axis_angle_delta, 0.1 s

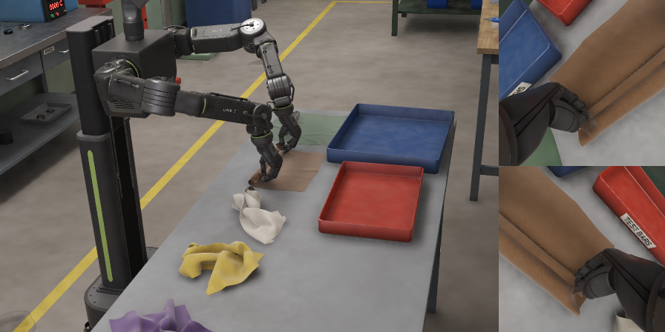R 534 -203 844, -44 0 -90, 90 0 -44, 0, tips 16 42 101, 19 51 107, 4 43 104, -11 43 102, -23 45 92. L 535 7 844, -44 0 -90, -90 0 44, 0, tips 16 -42 101, 18 -52 107, 4 -40 102, -10 -45 102, -23 -47 92. Base. Camera 1103 -1980 1757, -30 86 -43, 95 30 -5

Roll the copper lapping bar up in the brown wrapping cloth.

right position: 0.2 0.0 0.2; gripper: 1.2; thumb: -0.5 -1.9 0.4; index: -0.2 0.0 -0.2; middle: -0.2 1.1 0.2; ring: 0.0 0.8 0.1; little: 0.0 0.6 0.1
left position: 0.3 0.0 0.2; gripper: 1.4; thumb: -0.5 2.1 0.4; index: -0.1 0.2 -0.2; middle: -0.2 -1.6 0.4; ring: 0.0 -0.7 0.0; little: -0.1 -0.7 0.0
base: 0.0 0.0 0.0
